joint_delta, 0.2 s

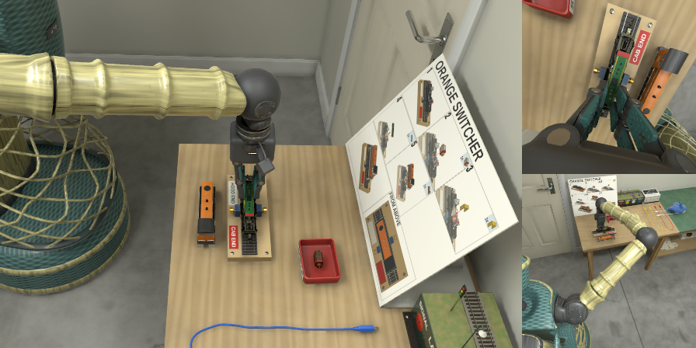R joints 131 48 41 96 116 74 -71, 774 -372 892, 0 1 -100, -98 -22 0, 16. Torso joints 474. Camera 871 -1079 1715, -7 67 -74, 98 18 7

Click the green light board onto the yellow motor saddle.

R500499501499501501499514
